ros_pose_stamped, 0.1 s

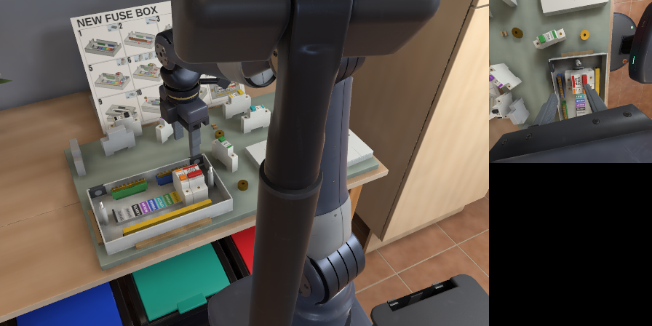R 424 127 162, 0 0 -100, -96 -28 0, 53. Camera -290 292 806, 66 -28 -70, -36 -93 3
pose: {position: {x: 0.4241, y: 0.1274, z: 0.1619}, orientation: {x: -0.801, y: 0.599, z: -0.001, w: 0.001}}
gripper: {position: 0.0532}

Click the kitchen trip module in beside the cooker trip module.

pose: {position: {x: 0.4727, y: 0.0844, z: 0.1689}, orientation: {x: -0.883, y: 0.470, z: -0.002, w: -0.002}}
gripper: {position: 0.0584}
